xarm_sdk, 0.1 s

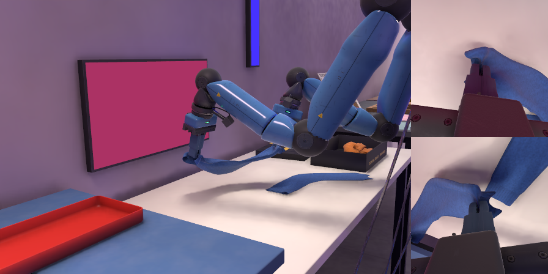R 434 49 141, 17 31 -94, -83 -47 -31, 2. L 585 293 142, 28 -1 -96, -6 -100 0, 3. Base. Camera -141 1179 403, 60 -78 -18, -79 -61 -3
right.set_servo_cartesian([434.1, 48.8, 140.8, -161.7, 10.0, -57.0])
right.set_gripper_position(23)
left.set_servo_cartesian([585.3, 293.0, 142.0, -179.8, -16.2, -3.3])
left.set_gripper_position(30)
base.move(0.0, 0.0, 0.0)

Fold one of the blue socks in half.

right.set_servo_cartesian([433.6, 48.1, 143.5, -161.7, 10.0, -57.0])
right.set_gripper_position(28)
left.set_servo_cartesian([585.5, 293.0, 144.7, -179.8, -16.2, -3.3])
left.set_gripper_position(22)
base.move(-0.1, 0.0, 0.0)
